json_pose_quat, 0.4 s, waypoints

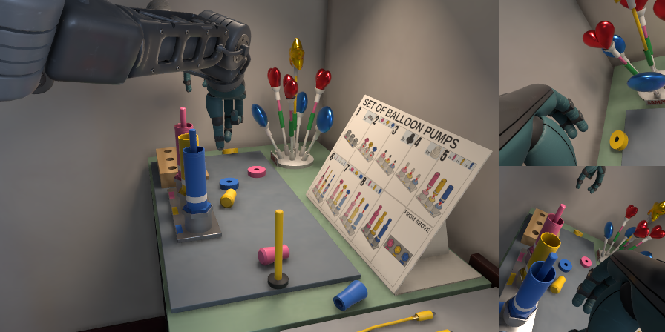R 438 -146 1016, -2 3 -100, 34 94 2, 27, tips 15 26 124, 24 67 125, 6 68 125, -10 41 66. L 477 351 1014, 0 -1 -100, -81 -58 1, 56, tips 15 -11 125, 23 -82 126, 6 -83 125, -10 -40 66. Base. Camera 281 -913 1285, 25 89 -38, 96 -27 -1
{"right": {"position": [0.438, -0.146, 1.016], "rotation": [0.010, -0.175, -0.984, -0.012], "gripper": 0.027, "thumb": [0.015, 0.026, 0.124], "index": [0.024, 0.067, 0.125], "middle": [0.006, 0.068, 0.125], "ring": [-0.010, 0.041, 0.066]}, "left": {"position": [0.477, 0.351, 1.014], "rotation": [0.004, 0.889, -0.458, 0.001], "gripper": 0.056, "thumb": [0.015, -0.011, 0.125], "index": [0.023, -0.082, 0.126], "middle": [0.006, -0.083, 0.125], "ring": [-0.010, -0.040, 0.066]}, "base": [0.000, 0.000, 0.000]}

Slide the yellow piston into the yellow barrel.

{"right": {"position": [0.502, -0.277, 0.982], "rotation": [0.006, -0.410, -0.912, -0.005], "thumb": [0.014, 0.026, 0.124], "index": [0.024, 0.068, 0.125], "ring": [-0.010, 0.041, 0.065]}, "left": {"gripper": 0.057, "index": [0.023, -0.082, 0.125], "ring": [-0.010, -0.040, 0.065]}}
